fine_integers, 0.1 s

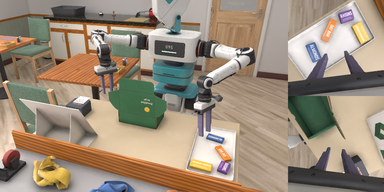R 472 -274 181, 0 0 -100, 84 -54 0, 40. L 545 344 99, 15 13 -98, 94 -33 10, 59. Base. Camera 1638 511 845, -81 -38 -45, -42 91 -1
47179,-27447,18083,-27515,-15121,66,4000,54487,34391,9934,-25281,-18126,-3064,5901,0,0,0

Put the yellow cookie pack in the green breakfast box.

47191,-27430,18034,-27534,-15112,69,4000,58164,39174,9534,-23208,-20673,-3118,6301,3,-14,-4
